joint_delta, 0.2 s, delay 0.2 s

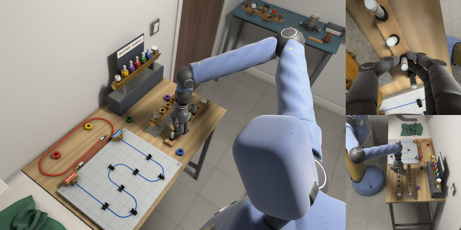R joints 110 55 -127 120 -68 0 -15, 631 -359 50, 0 -1 -100, -97 24 0, 18, tips 0 -22 176, 15 19 178, -15 18 179. Torso joints 736. Camera 85 301 1118, 45 -49 -75, -67 -74 9

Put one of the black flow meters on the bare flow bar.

R499500500499500501497483t500514495i500490496m500489496
